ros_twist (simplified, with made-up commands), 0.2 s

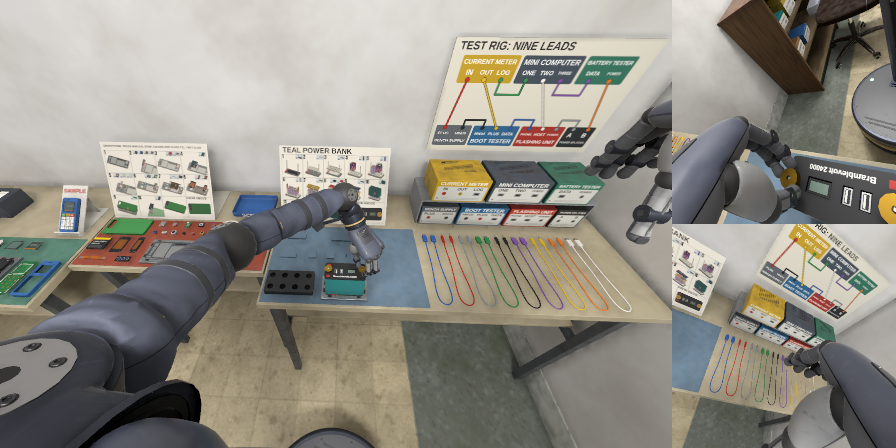R 445 -192 560, 0 0 -100, 100 0 0, 96, tips 15 -12 123, 21 106 124, 4 106 125, -13 107 122, -28 104 102. L 556 104 121, 1 0 -100, 51 86 0, 15, tips 15 -33 124, 23 -63 125, 6 -61 124, -10 -42 56, -22 -42 51. Base. Camera 127 28 741, 66 24 -71, 34 -94 0

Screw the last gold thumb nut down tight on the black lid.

right_twist: {linear: {x: 0.000, y: 0.000, z: 0.000}, angular: {x: 0.00, y: 0.00, z: 0.00}}
right_gripper: {position: 0.096}
right_thumb: {thumb_x: 0.000, thumb_y: 0.000, thumb_z: 0.000}
right_index: {index_x: 0.000, index_y: 0.000, index_z: 0.000}
right_middle: {middle_x: 0.000, middle_y: 0.000, middle_z: 0.000}
right_ring: {ring_x: 0.000, ring_y: 0.000, ring_z: 0.000}
right_little: {little_x: 0.000, little_y: 0.000, little_z: 0.000}
left_twist: {linear: {x: 0.000, y: 0.004, z: -0.001}, angular: {x: 0.01, y: 0.01, z: -1.11}}
left_gripper: {position: 0.000}
left_thumb: {thumb_x: 0.003, thumb_y: 0.013, thumb_z: 0.001}
left_index: {index_x: 0.000, index_y: 0.000, index_z: 0.000}
left_middle: {middle_x: 0.000, middle_y: 0.000, middle_z: 0.000}
left_ring: {ring_x: 0.002, ring_y: -0.007, ring_z: -0.002}
left_little: {little_x: 0.000, little_y: 0.000, little_z: 0.000}
cmd_vel: {linear: {x: 0.000, y: 0.000}, angular: {z: 0.00}}
